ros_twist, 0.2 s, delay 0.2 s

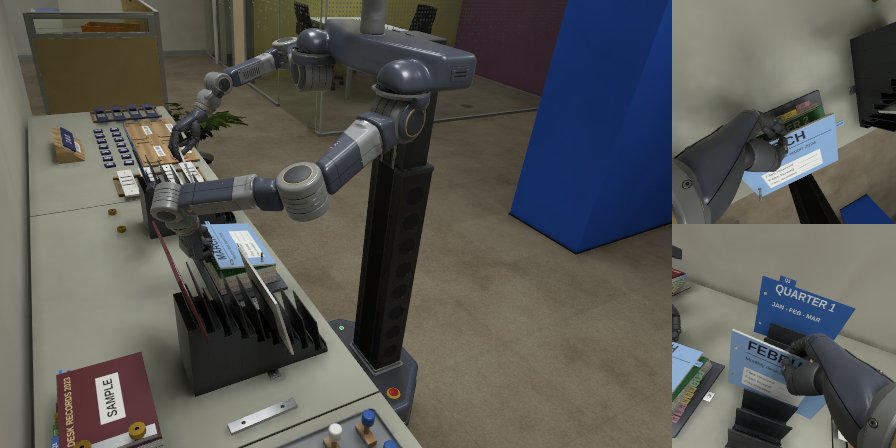R 428 -319 224, 4 38 -93, 100 -5 2, 0, tips 22 67 108, 22 78 126, 3 75 127, -10 38 59, -21 38 54. L 458 -2 123, -84 -39 -38, -44 8 89, 4, tips 20 -62 112, 22 -83 127, 3 -79 128, -10 -37 58, -21 -37 55. Base. Camera 742 1070 795, -45 -74 -49, -87 48 6

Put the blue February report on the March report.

right_twist: {linear: {x: 0.017, y: 0.151, z: 0.067}, angular: {x: 0.02, y: 0.54, z: 0.01}}
right_gripper: {position: 0.000}
right_thumb: {thumb_x: 0.000, thumb_y: 0.000, thumb_z: 0.000}
right_index: {index_x: 0.000, index_y: 0.000, index_z: 0.000}
right_middle: {middle_x: 0.000, middle_y: 0.000, middle_z: 0.000}
right_ring: {ring_x: 0.000, ring_y: 0.000, ring_z: 0.000}
right_little: {little_x: 0.000, little_y: 0.000, little_z: 0.000}
left_twist: {linear: {x: 0.054, y: 0.007, z: 0.046}, angular: {x: -0.02, y: -0.42, z: -0.01}}
left_gripper: {position: 0.003}
left_thumb: {thumb_x: 0.000, thumb_y: 0.000, thumb_z: 0.000}
left_index: {index_x: 0.000, index_y: 0.000, index_z: 0.000}
left_middle: {middle_x: 0.000, middle_y: 0.000, middle_z: 0.000}
left_ring: {ring_x: 0.000, ring_y: 0.000, ring_z: 0.000}
left_little: {little_x: 0.000, little_y: 0.000, little_z: 0.000}
cmd_vel: {linear: {x: 0.000, y: 0.000}, angular: {z: 0.00}}
